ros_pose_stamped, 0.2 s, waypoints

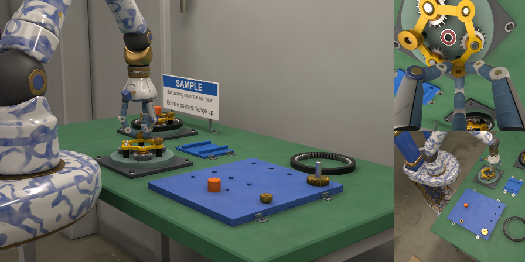R 474 198 895, 1 0 -100, -8 100 0, 20, tips 0 -21 145, 15 10 145, -12 7 146. Base. Camera -350 -1003 1223, 63 74 -22, 76 -65 0
pose: {position: {x: 0.4736, y: 0.1981, z: 0.8946}, orientation: {x: -0.039, y: 0.999, z: 0.000, w: 0.005}}
gripper: {position: 0.0195}
thumb: {thumb_x: 0.0000, thumb_y: -0.0211, thumb_z: 0.1454}
index: {index_x: 0.0152, index_y: 0.0095, index_z: 0.1447}
middle: {middle_x: -0.0122, middle_y: 0.0073, middle_z: 0.1459}
base: {forward: 0.0000, left: 0.0000, turn_left: 0.000}

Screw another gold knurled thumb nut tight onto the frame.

pose: {position: {x: 0.4710, y: 0.1976, z: 0.8953}, orientation: {x: 0.213, y: 0.977, z: -0.001, w: 0.005}}
gripper: {position: 0.0048}
thumb: {thumb_x: 0.0000, thumb_y: -0.0074, thumb_z: 0.1391}
index: {index_x: 0.0007, index_y: 0.0004, index_z: 0.1359}
middle: {middle_x: 0.0064, middle_y: -0.0037, middle_z: 0.1338}
base: {forward: -0.0001, left: -0.0001, turn_left: 0.000}
